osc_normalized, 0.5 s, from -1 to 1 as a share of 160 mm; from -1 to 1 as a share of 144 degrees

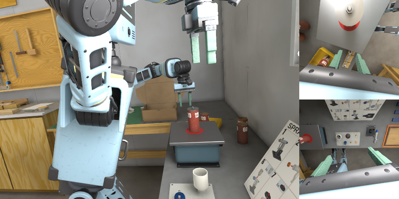R 357 -299 514, 0 0 -100, 0 -100 0, 110. L 414 219 257, 0 0 -100, -100 10 0, 42. Base. Camera 194 -794 531, 2 98 -21, 99 -5 -12

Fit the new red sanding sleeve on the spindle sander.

[0.000, 0.000, 0.000, 0.000, 0.000, 0.000, -1.00, -0.024, 0.238, -0.146, 0.001, 0.000, 0.319, 0.16, 0.000, 0.000, 0.000]
